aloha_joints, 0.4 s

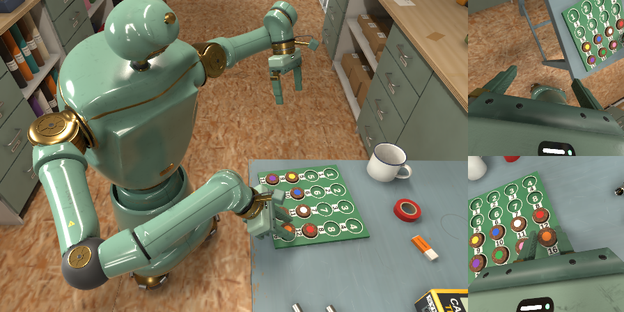R joints 97 26 -80 105 -149 72 24, 625 20 39, 55 47 -70, 65 -76 0, 36. L joints 37 83 22 141 -121 128 14, 392 336 152, 36 -11 -92, 8 -99 15, 110. Torso joints 150. Camera 792 -361 709, -46 51 -73, 74 67 0
[0.652, 1.449, 0.386, 2.458, -2.115, 2.242, 0.236, 1.00, 1.701, 0.450, -1.403, 1.835, -2.593, 1.259, 0.413, 0.33, 0.150]

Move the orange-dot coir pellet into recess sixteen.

[0.651, 1.449, 0.387, 2.458, -2.115, 2.243, 0.236, 1.00, 1.676, 0.449, -1.410, 1.825, -2.611, 1.239, 0.417, 0.30, 0.150]
